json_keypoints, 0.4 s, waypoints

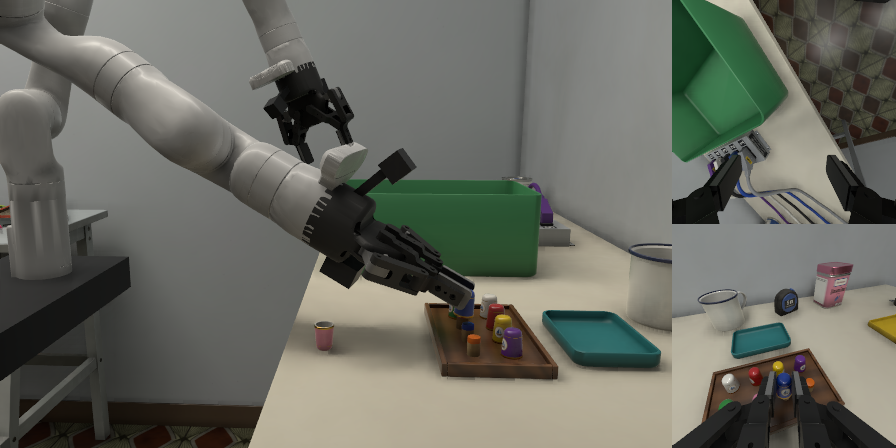R 731 -116 64, 86 -23 -45, -28 -96 -4, 17. L 576 354 167, 38 1 -93, -78 54 -31, 85. Camera 654 -689 232, -6 98 -19, 100 6 0
{"right": {"points": [627.8, -88.9, 118.6, 736.4, -98.6, 65.2, 726.2, -133.8, 63.5]}, "left": {"points": [531.2, 352.6, 277.9, 535.1, 382.6, 150.3, 617.5, 325.5, 183.0]}}

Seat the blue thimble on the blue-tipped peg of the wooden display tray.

{"right": {"points": [629.0, -86.3, 112.2, 738.7, -100.8, 63.2, 730.2, -131.0, 63.2]}, "left": {"points": [531.3, 352.6, 277.8, 535.3, 382.5, 150.3, 617.6, 325.5, 183.0]}}
